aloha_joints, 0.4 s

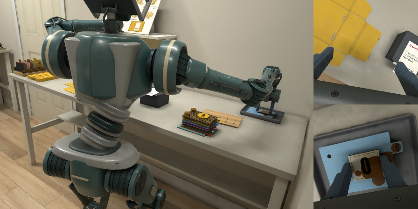R joints 54 60 -37 56 63 -82 2, 530 -593 829, 24 -7 -97, -27 -96 0, 51. L joints 109 45 -87 128 -92 92 -96, 400 139 1006, 38 1 -92, 3 -100 0, 110. Torso joints 316. Base. Camera -702 -402 1251, 89 28 -35, 32 -95 5
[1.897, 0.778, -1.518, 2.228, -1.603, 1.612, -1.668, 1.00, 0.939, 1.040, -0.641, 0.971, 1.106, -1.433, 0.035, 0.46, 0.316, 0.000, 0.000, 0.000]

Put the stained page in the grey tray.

[1.896, 0.778, -1.518, 2.227, -1.603, 1.611, -1.668, 1.00, 0.922, 1.033, -0.640, 0.960, 1.106, -1.411, 0.029, 0.60, 0.316, 0.000, 0.000, 0.000]
